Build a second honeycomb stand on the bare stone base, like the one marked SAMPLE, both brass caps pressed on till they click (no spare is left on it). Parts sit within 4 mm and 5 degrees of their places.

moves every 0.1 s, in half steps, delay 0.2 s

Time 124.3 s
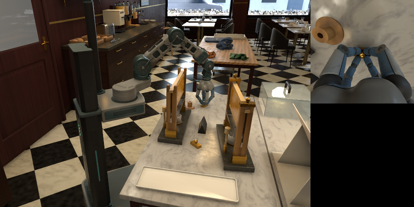C524 R584670634500600500600500503016t500483658i518500657m500518658r481500657e530558626

Rt500510496i487500493m500487493r513500494
Rt500518491i475500484m500475484r525500485
Rt500522486i467500476m500467476r533500477
Rt500521487i468500478m500468477
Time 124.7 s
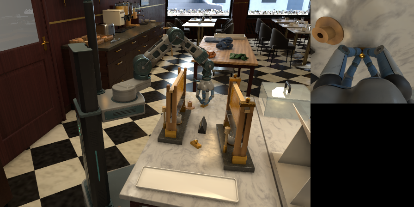C524 R584670634500600500600500503012t500484657i515500658m500516658r483500658e530558626

Ri469500478r531500478
hold
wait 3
R500482500
R500464500500502500500
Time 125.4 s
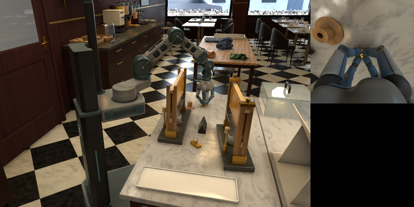C524 R584670634500600500600500503011t500485656i514500657m500515657r484500657e530558626

R496446498502506499500
R492432499502510496500
R484414500502516490500
R477402501503522485500
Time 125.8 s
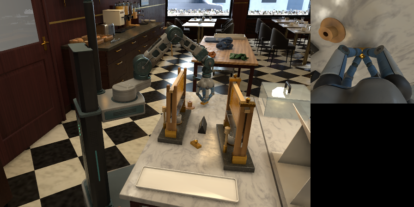C524 R584664634501600500600499501011t500485656i514500657m500515657r484500657e527555625

R473396499505524481500
R473396499506526476500
R473398502506526476500
R473398502506528476500
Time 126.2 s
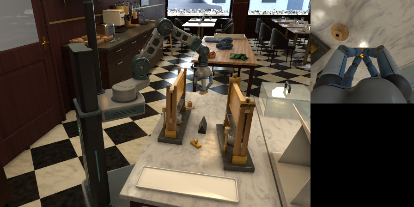C524 R580644634512599502598489487011t500485656i514500657m500515657r484500657e511543624

R474396501507528481500
R475396498507528486500
R476396499508530494500e436490504
R476396502507530499500
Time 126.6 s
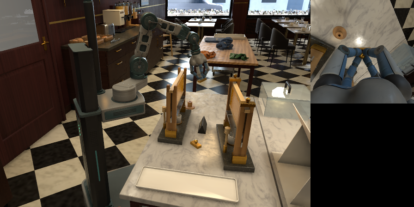C524 R575622635529596503590473466011t500485656i514500657m500515657r484500657e488536624

R473396499508530504500
R470400492508530506500
R454418476507528512500
R437438462505528519500
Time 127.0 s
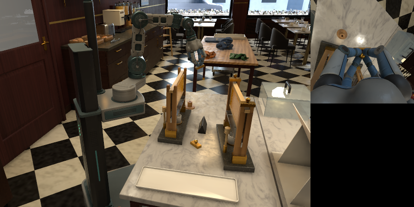C524 R569600635532595502580474446011t500485656i514500657m500515657r484500657e477534624

R425464448505528525500i469501479r531501479
R423484439503528526500i469501479r531501479
R428492427502526527500i469501479r531501479
R438490416502526527500i469501479r531501479e503506469
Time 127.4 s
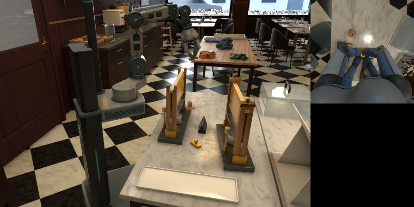C524 R556586627522598501569485430011t500485656i514500657m500515657r484500657e471534622

R455490405502524524500i469501479r531501479e513506463
R470494402503522519500i469501479r531501479e520504478
R480514433503514513500i469501479r531501479
R490536466501508507500i469501479r531501479
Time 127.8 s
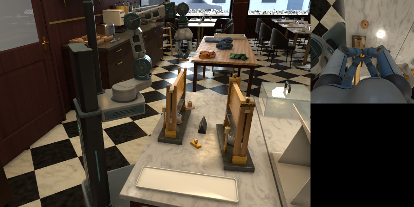C524 R543584611506600500556497417011t500485656i514500657m500515657r484500657e469535617

R500532484i469502479r531502479
Ri470502479r531502478
Ri470502479r531502478
R500502500i470502479r531502479
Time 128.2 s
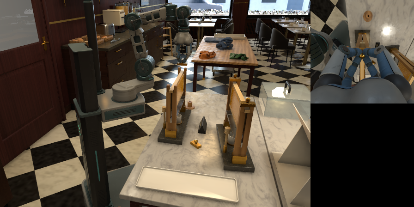C524 R540589601500600501550501413011t500485656i514500657m500515657r484500657e470535616

Ri469502479r531502479
Ri470502479r531502478
R500502500i470502479r531502478
R500506500i470502479r531502478
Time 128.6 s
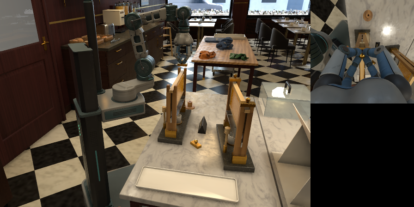C524 R540589601500600501550501413011t500485656i514500657m500515657r484500657e471535616

R500508500i470502479r531502478
R500510500499502498500i470502479r531502478e499498511
R500510500i470502479r531502478e497498515
R498512501500500500500i470502479r531502478
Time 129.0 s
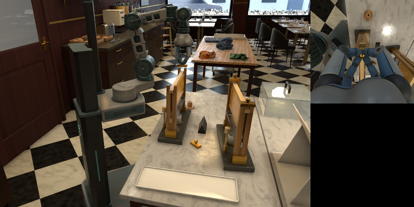C524 R540591601500600500550500413011t500485656i514500657m500515657r484500657e471535615

R500512500i470502479r531502478
R502510499i470502479r531502478
R500510500i470502479r531502478
R499510498i470502479r531502478
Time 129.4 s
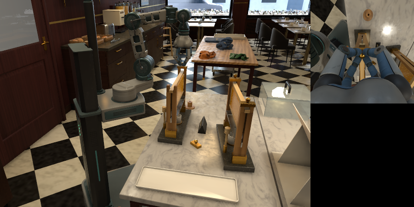C524 R540593601500600500550500413011t500485656i514500657m500515657r484500657e470535617

R500512500i470502479r531502478
R500512500i470502479r531502478
R500514500i470502479m500469478r531502478
R500516500i470502479r531502479
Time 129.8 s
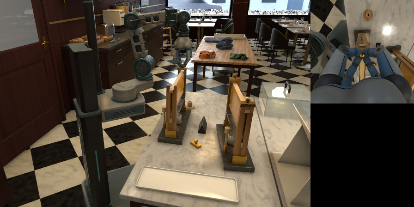C524 R540595601500600500550500413010t500485656i514500657m500515657r484500657e470535618

R500500500
hold
hold
R500500500
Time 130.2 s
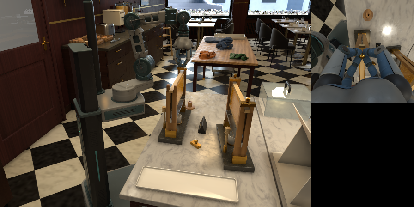C524 R540595601500600500550500413011t500485656i514500657m500515657r484500657e470535618

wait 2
Rt500512494i482500490m500481490r518500490
Rt500501499i498500499m500498499r502500499
Rt500498500i502500500m500502500r498500500
R500502500t500496500i504500500m500504500r496500500
Rt500493500i509500500m500508500r493500500
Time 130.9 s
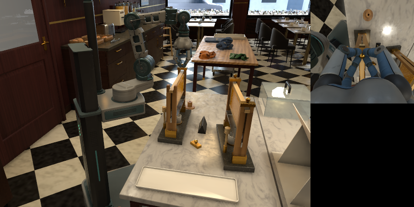C524 R540595601500600500550500413013t500483657i516500657m500516657r483500657e470535618

Rt500492501i509500500m500509500r492500500
Rt500495501i508500500m500510500r495500500
Rm500508500
Ri501500500
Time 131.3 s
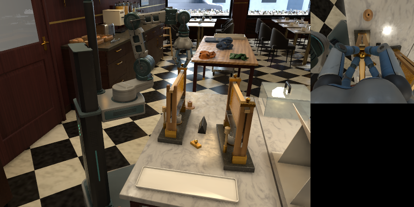C524 R540595601500600500550500413028t500476657i524500657m500523657r476500657e470535618

Rm500500501r499500501
Rm500497500
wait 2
R504470492500502500500t500499500i501500500r499500500
R513444478499504498500
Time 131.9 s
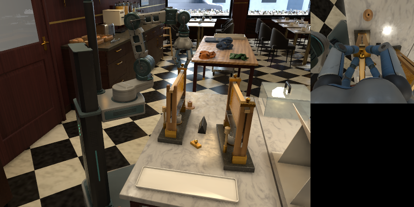C524 R540595601500600500550500413032t500475657i526500657m500526657r474500658e470535618

R533458452498508494500
R549490425497512490500e545492491
R554508408493514485500e544492497
R547510403489514481500e532496494
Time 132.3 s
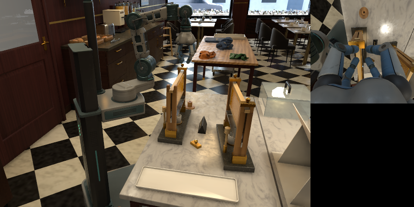C524 R545587594503600499546498411033t500474657i527500657m500526657r473500658e474535616

R536508397485516479500
R527506392484518477500
R518504391483520480500
R514504392484520484500
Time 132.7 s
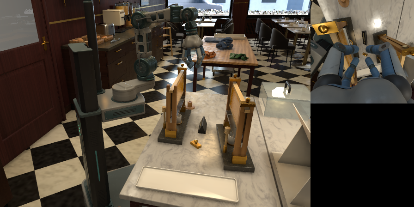C524 R554589573515598491535486407033t500474657i527500657m500526657r473500658e481534614

R511512392488520492500
R510522393492520494500
R505540400496520495500
R501560408497520497500
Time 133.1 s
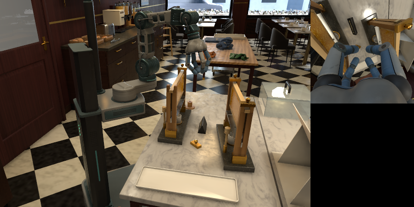C524 R558591550522595479520475405033t500474657i527500657m500526657r473500658e486534610

R496578423500520500500
R491590437503520500500
R487596451508518501500
R488600458514518504500
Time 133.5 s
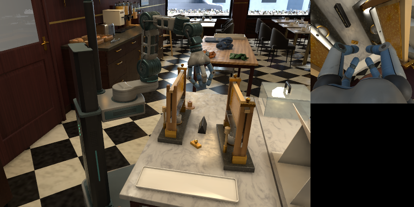C524 R558604532519595476506475403033t500474657i527500657m500526657r473500658e494534601

R487604459519518510500
R488604461522518513500
R488602461522518513500
R488602461519516513500
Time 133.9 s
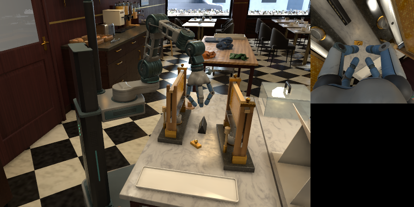C524 R555626523511598485494486401033t500474657i527500657m500526657r473500658e503536588

R488602463515514511500
R489598468512514508500
R492584478507510505500
R497566490503506500500
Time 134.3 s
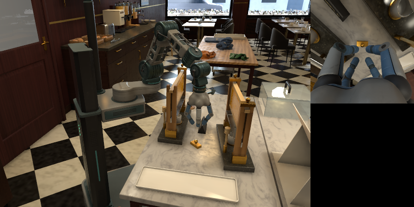C524 R552648515501600498483498402033t500474657i527500657m500526657r473500658e514543568

R499538498
R498512501499500498500
hold
R500498500
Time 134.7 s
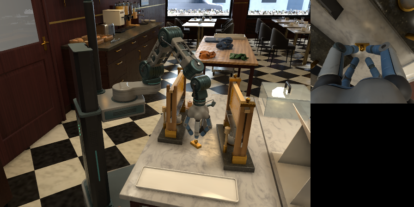C524 R551659513500600501479501402033t500474657i527500657m500526657r473500658e519549559

hold
R500514500
R500538500
R500552500e513530487
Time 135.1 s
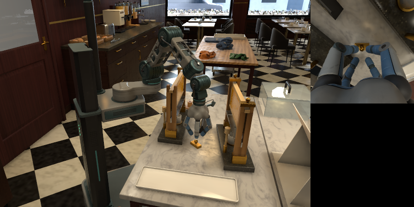C524 R551659513500600500479500402033t500474657i527500657m500526657r473500658e519549559

R500550500e511526488
R498534501
R500516497
hold
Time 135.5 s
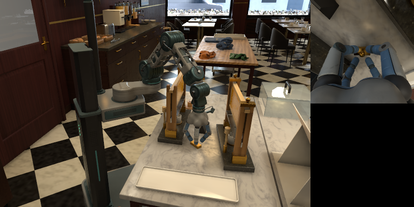C524 R551669514500600500479500402033t500474657i527500657m500526657r473500658e521554557

hold
hold
Rt500505500i496500501m500496501r506500500
hold
Rt500505500i495500500m500495500r506500500
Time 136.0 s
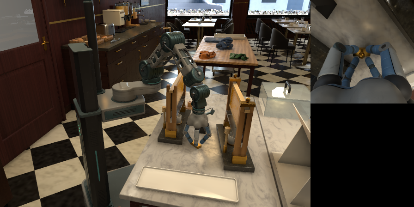C524 R551670513500600500479500402033t500474657i527500657m500526657r473500658e522555555

Rt500505500i494500500m500494500r506500500
Rt500505500i494500500m500494500r506500500
Rt500505500i495500500m500495500r506500500
Rt500501500i494500500m500494500r500500499
